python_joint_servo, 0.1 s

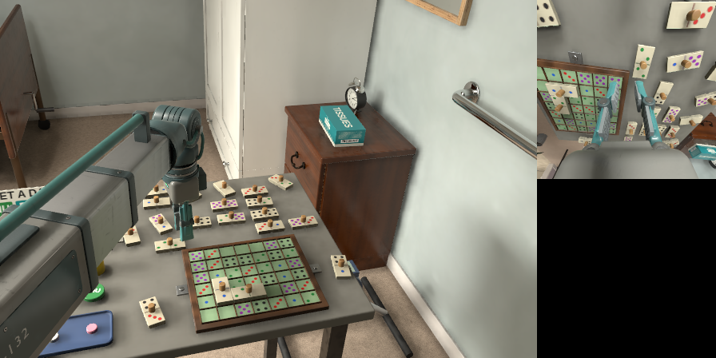R joints 57 87 99 116 0 -87 -128, 418 -564 871, 0 0 -100, 95 -31 0, 26. Torso joints 645. Base. Camera -230 -140 1485, 59 -60 -54, -69 -72 4
arm.servo_j([0.991, 1.517, 0.099, 0.116, -0.003, -1.516, -2.242])
arm.gripper.move(0.026)
torso.move(0.645)
base.move(0.000, 0.000, 0.000)

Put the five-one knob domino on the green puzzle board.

arm.servo_j([0.915, 1.515, 0.123, 0.140, -0.003, -1.515, -2.261])
